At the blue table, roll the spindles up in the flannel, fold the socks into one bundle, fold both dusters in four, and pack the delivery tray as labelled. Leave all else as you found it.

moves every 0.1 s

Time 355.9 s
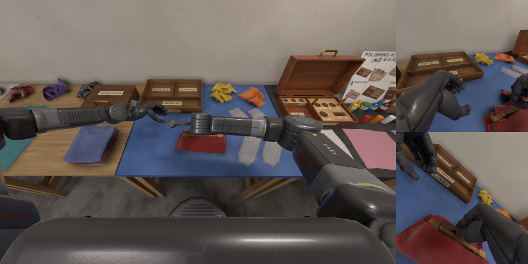C555 R498636347500600505499495600000t514539625i522551626m503549626r488546622l472549609e577585306 L457628361567574500493506400040t515480624i521426625m504426625r487425621l473423609e381554285 E500554

R502495490500501500500 L499491501
R502496493 L500494501
R501497496 L500495500
hold
L501499499
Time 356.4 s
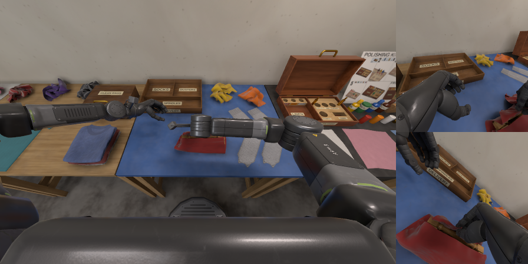C555 R499635343500600505500495600000t514539625i522551626m503549626r488546622l472549609e578585305 L456625362567574500493506400040t515480624i521426625m504426625r487425621l473423609e380552285 E500554

hold
hold
hold
L503500499497500501500
L506502500495500501500
L508503502492500502500
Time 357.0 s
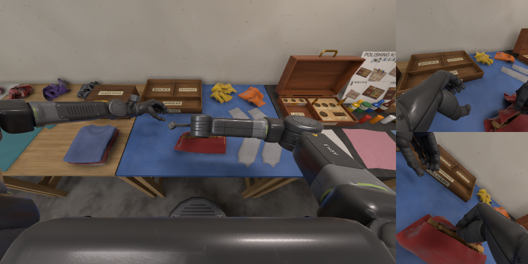C555 R499635343500600505500495600000t514539625i522551626m503549626r488546622l472549609e578585305 L458626362566575496493501400040t515480624i521426625m504426625r487425621l473423609e382551287 E500554

L509504502490499503500
L511505502488499504500
L512506503486500505500
L512506503486500505500
L512507503486500504500e519501516
